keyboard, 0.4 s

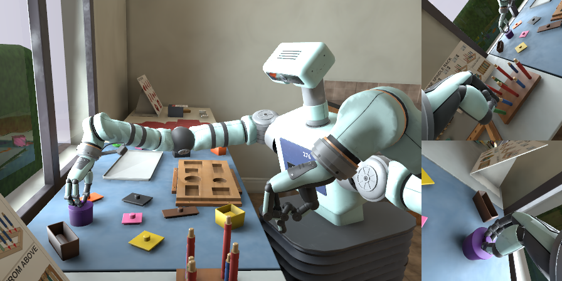R -324 388 764, 0 100 0, -35 0 -94, 11, tips 13 28 104, 20 52 105, 5 52 105. L 122 246 426, 0 100 0, 99 0 -12, 0, tips 18 -37 68, 14 -41 105, 5 -37 63. Base. Camera 1247, 1 26 97, 100 -5 0

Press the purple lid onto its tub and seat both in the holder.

R> f7 w1 x11
